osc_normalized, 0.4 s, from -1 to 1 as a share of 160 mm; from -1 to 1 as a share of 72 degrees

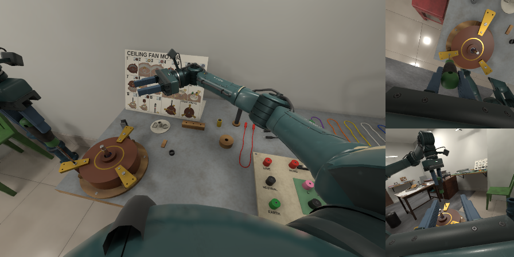R 578 5 253, -14 99 0, 99 14 1, 48. L 473 266 250, 1 0 -100, -41 -91 -1, 32. Base. Head -18 46. Camera 106 -26 506, 66 -22 -72, -32 -95 0

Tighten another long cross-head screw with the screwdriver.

[0.000, 0.000, 0.000, 0.000, 0.000, 0.000, 0.12, 0.005, 0.003, 0.025, -0.004, 0.005, 0.435, 1.00, 0.000, 0.000, 0.000, 0.000, 0.000]
